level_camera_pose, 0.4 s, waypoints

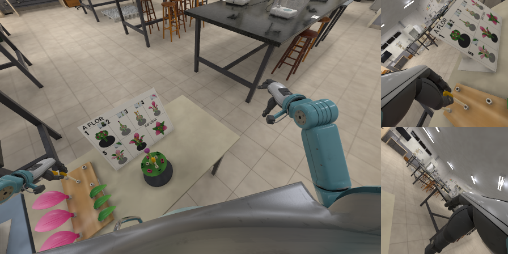R 295 392 426, -2 88 47, -5 -48 88, 96, tips 15 -12 123, 21 106 124, 4 106 125. L -569 620 205, 0 100 4, 16 4 -99, 8, tips 15 -33 125, 22 -56 126, 4 -55 125. Base. Head -13 53. Camera 1538, 0 80 60, 100 0 0
R574598356498588547495452588096t500500500i500500500m500500500 L358655301500600504516504401008t500500500i500500500m500500500 B500500500 E500500

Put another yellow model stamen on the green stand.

L379644304500600503518503402000t502487497i498509496m500503498
